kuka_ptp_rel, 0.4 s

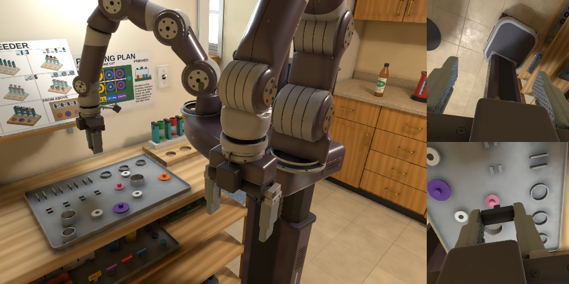R joints 43 32 25 101 2 22 -51, 336 -441 1071, 2 0 -100, 11 -99 0, 39. L joints 17 -14 31 126 0 36 0, 280 256 1214, -1 0 -100, 29 -96 0, 94. Torso joints 917. Base. Camera 551 548 1538, -54 -73 -42, -81 58 3

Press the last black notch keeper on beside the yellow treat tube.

R: PTP_REL {A1 15.02, A2 -5.05, A3 2.72, A4 6.40, A5 0.15, A6 -4.42, A7 -15.23}
R: GRIP(29.0)
L: PTP_REL {A1 0.06, A2 0.00, A3 0.00, A4 0.01, A5 0.02, A6 -0.01, A7 -0.07}
